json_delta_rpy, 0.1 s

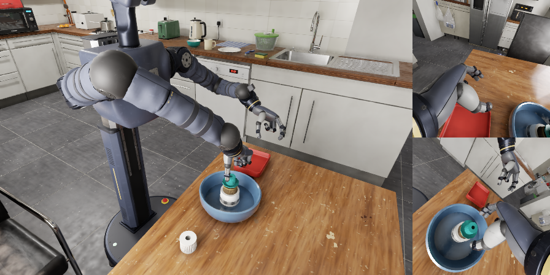R 496 0 156, -1 0 -100, -10 100 0, 73, tips 15 3 125, 23 91 126, 6 91 125, -10 40 66, -21 39 60. L 521 247 180, 37 -60 -71, -85 -53 0, 68, tips 15 -5 124, 24 -89 126, 6 -88 125, -10 -40 66, -21 -39 60. Base. Camera 801 -591 689, -49 70 -52, 82 58 0

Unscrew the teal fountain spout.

{"right": {"position": {"x": -0.5, "y": -0.7, "z": -0.5}, "rotation": {"roll": 0.0, "pitch": 0.1, "yaw": 0.4}, "grip": 0.77}}
